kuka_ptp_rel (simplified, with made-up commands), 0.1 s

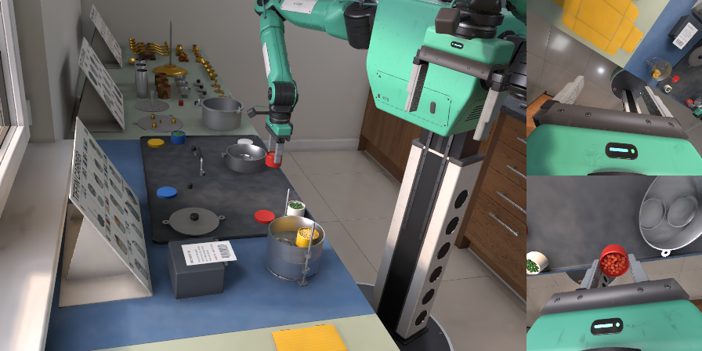R joints 62 88 -117 139 -137 59 84, 239 -379 858, 0 -1 -100, -32 -95 1, 51. L joints 111 59 -87 104 -73 107 -132, 531 331 1287, 0 -1 -100, 0 -100 1, 110. Torso joints 736. Base. Camera 1168 691 1504, -57 -68 -46, -80 60 10

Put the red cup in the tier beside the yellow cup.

R: PTP_REL {A1 1.96, A2 0.32, A3 2.61, A4 -0.98, A5 4.89, A6 1.67, A7 -3.31}
R: GRIP(41.5)
